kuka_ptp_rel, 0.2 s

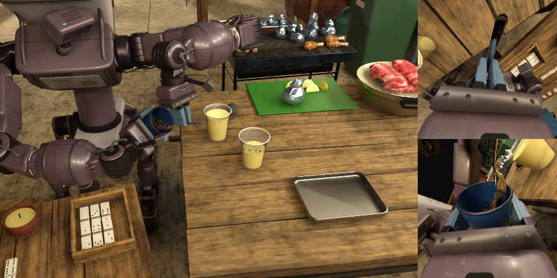R joints 116 14 -60 70 -24 69 -30, 586 286 116, -80 58 12, 26 53 -80, 77. L joints -18 112 81 120 93 -91 96, 654 362 161, 23 13 -96, 72 -69 8, 8. Torso joints 22. Camera 1495 348 684, -82 8 -57, 11 99 -1

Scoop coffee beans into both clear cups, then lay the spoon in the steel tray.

R: GRIP(67.0)
L: PTP_REL {A1 1.09, A2 0.58, A3 0.08, A4 4.36, A5 -5.98, A6 -2.17, A7 3.92}
L: GRIP(0.2)
